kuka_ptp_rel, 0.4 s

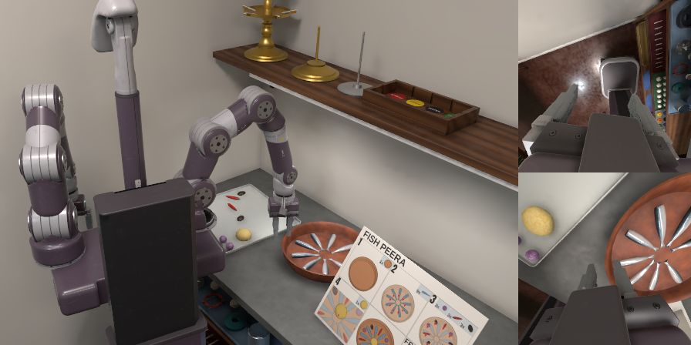R joints 85 20 33 110 -2 17 -63, 85 -503 89, -1 -1 -100, -35 -94 1, 33. L joints -14 3 34 127 0 17 -1, 293 128 137, 0 0 -100, -26 -97 0, 94. Torso joints 741. Base. Camera -1173 246 1118, 78 -40 -48, -45 -89 3

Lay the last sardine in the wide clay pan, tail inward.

R: PTP_REL {A1 -21.04, A2 -2.96, A3 1.71, A4 4.38, A5 0.30, A6 -3.25, A7 12.26}
L: PTP_REL {A1 -0.06, A2 0.01, A3 -0.05, A4 0.03, A5 -0.05, A6 0.01, A7 0.11}
